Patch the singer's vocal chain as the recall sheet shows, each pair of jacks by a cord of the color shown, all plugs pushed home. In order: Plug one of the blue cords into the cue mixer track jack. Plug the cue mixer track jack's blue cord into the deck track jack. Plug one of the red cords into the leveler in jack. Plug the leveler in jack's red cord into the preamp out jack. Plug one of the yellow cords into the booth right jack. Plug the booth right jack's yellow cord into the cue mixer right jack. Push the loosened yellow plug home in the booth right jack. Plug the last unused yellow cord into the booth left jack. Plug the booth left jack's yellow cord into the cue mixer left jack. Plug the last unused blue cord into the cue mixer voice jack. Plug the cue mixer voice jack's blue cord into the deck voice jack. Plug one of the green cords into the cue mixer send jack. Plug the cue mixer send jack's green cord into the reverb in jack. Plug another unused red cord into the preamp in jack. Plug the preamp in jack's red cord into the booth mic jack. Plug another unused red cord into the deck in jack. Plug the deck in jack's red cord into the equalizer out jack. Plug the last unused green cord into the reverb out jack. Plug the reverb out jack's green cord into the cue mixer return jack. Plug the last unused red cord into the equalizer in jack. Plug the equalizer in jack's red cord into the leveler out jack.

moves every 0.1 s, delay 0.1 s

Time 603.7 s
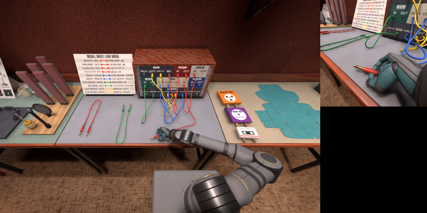C549 R494676337439578484475500597002t515528590i516547591m506537554e596625280 E500549

R511478502499502500500t500505498i501494498e507479494
R523471501498505499500t500504499i501495498e510472484
R536467501496510498500e513468472
R548466500495514496500e514463462
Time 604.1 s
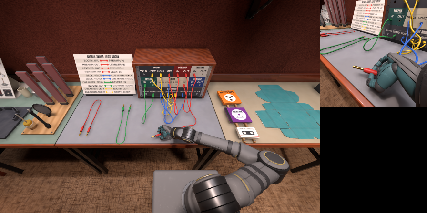C549 R497670337439578485476500597003t515527590i515547592m506538552e598619278 E500549

R555467499494518496500e512460453
R559468499492521496500t500506497i501494496e508462450
R560469499491523496500t501508497i502493496e504464449
R560470499490525496500t501509496i502492495e500470451
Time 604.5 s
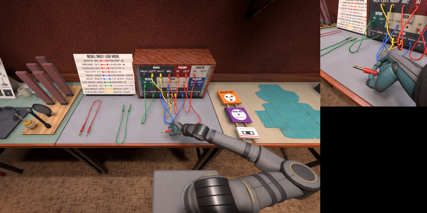C549 R513659337440579491495507600003t515527590i515547592m506538552e602607264 E500549

R560471499489526496500i501491495e496474456
R560475501489527497500t501510495i500490494e494478462
R559479503488527498500i502490494e493480471
R559485506489527499500e494484477
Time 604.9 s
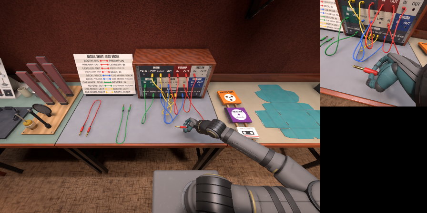C549 R533649337442581499524518595002t515528590i517547591m506538552e601598249 E500549

R558489508489527500500t502508497i498491495e494486486
R558494511489528501500t502505498i501494497e495487493
R556496514488528502500t502504499i501495498e497487502
R552495522489528503500
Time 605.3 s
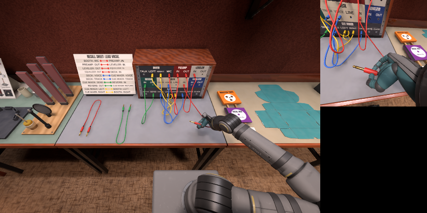C549 R552645340443582507551529581002t515528590i515547592m506538552e599593243 E500549

R545492530489528503500t501505498
R534487540490527504500t500506497i501494496
R523483548490527505500t501507497i502493496
R512480554491527506500t501508497i502492495
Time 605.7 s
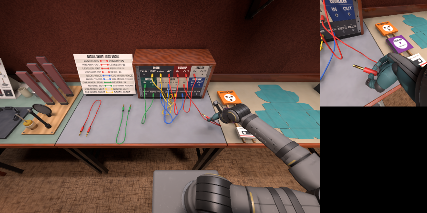C549 R568643348443581514572541557003t515527590i515547592m506538552e599588250 E500549

R504478558491528506500t501509496i501491494
R500477560492528507500t501510496i500490494
R498476562493527507500t501511495
R498477564494526508500i501490494
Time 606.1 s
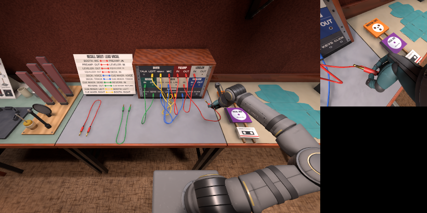C549 R571636366443578523581551528002t515528590i517546591m506538552e595583270 E500549

R498481564495524507500
R496494563496522507500
R493509558498519506500
R491526547499515505500
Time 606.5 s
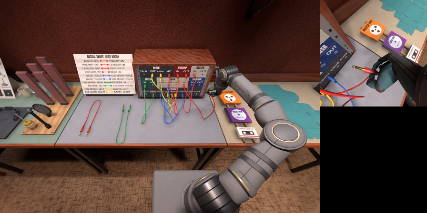C549 R570630387444575534580560501002t514528590i516546591m506538552e585584291 E500549

R491535535499511503500
R494533524
R496526518
R497515513501501500500
